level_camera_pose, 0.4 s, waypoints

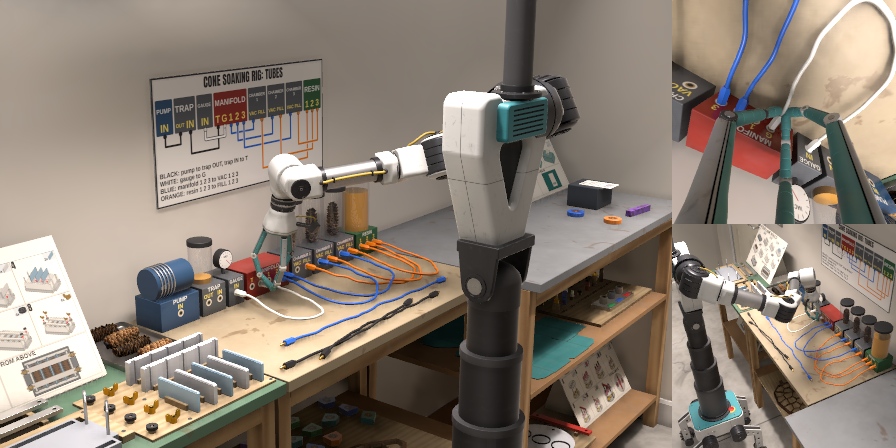R -157 746 2158, -15 98 12, -59 1 -81, 1, tips 0 -9 200, 5 4 200, -1 4 196. Base. Camera 1634, 0 26 96, 100 0 0
R461687789485598512441501419001t500500500i500500500m500500500 B500500500

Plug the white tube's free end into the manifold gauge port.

R457686792485598512441501419041t500531486i463477477m524483486
